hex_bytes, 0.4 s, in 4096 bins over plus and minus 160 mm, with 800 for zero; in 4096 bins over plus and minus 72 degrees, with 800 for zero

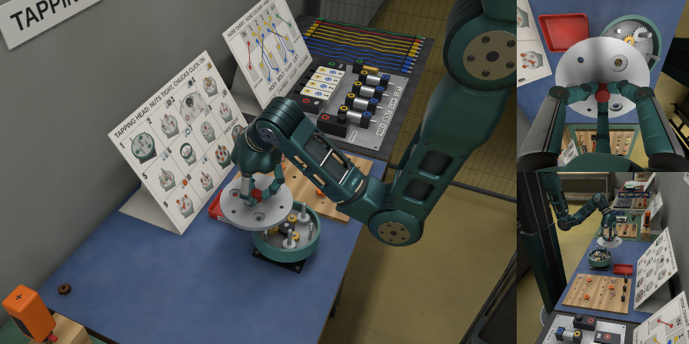R -8 675 663, 0 100 0, 57 0 -82, 17, tips 0 -17 152, 14 8 152, -16 9 152. Base. Camera 846, 0 68 73, 100 1 0

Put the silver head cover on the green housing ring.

A9796F98A803801816FAF8008008008008008008087EC7F9800800800
